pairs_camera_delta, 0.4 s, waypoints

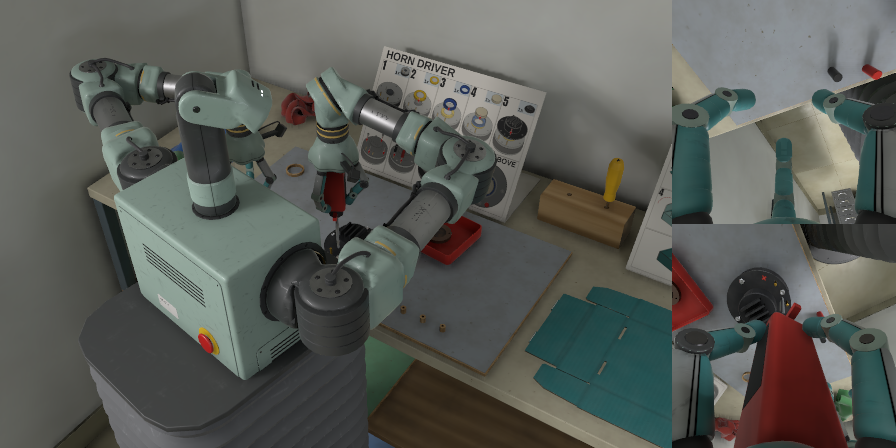R -2 -50 1563, 2 76 65, -100 -4 9, 39, tips 0 -26 144, 25 13 145, -26 11 145. L -188 -78 1720, 4 76 64, 88 28 -39, 60, tips 0 38 146, 33 -19 146, -33 -19 146. Base. Camera 1986, -5 -76 -64

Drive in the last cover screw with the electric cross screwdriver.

R: position x=+14 y=-76 z=-30 rotation rx=+0.3 ry=+6.7 rz=+5.6 grip=-15 thumb thumb_x=+0 thumb_y=+23 thumb_z=-11 index index_x=-32 index_y=-19 index_z=-21 middle middle_x=+36 middle_y=-14 middle_z=-21 | L: position x=+0 y=+0 z=+0 grip=+1 thumb thumb_x=+0 thumb_y=+0 thumb_z=+0 index index_x=+0 index_y=+0 index_z=+0 middle middle_x=+0 middle_y=+0 middle_z=+0 | base forward=+0 left=+0 turn_left=+0.0
